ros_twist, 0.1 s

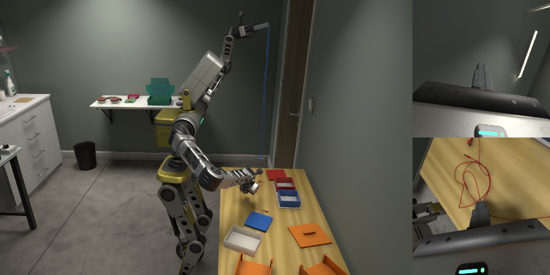R 372 -93 851, -2 57 -82, 86 -40 -31, 0. L 411 132 1667, 88 -40 26, -40 -91 -3, 0. Base. Camera 423 -1506 1801, -17 89 -41, 98 18 -1

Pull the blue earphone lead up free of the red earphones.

right_twist: {linear: {x: 0.000, y: 0.000, z: 0.000}, angular: {x: 0.00, y: 0.00, z: 0.00}}
right_gripper: {position: 0.000}
left_twist: {linear: {x: 0.000, y: 0.000, z: 0.000}, angular: {x: 0.00, y: 0.00, z: 0.00}}
left_gripper: {position: 0.000}
cmd_vel: {linear: {x: 0.000, y: 0.000}, angular: {z: 0.00}}
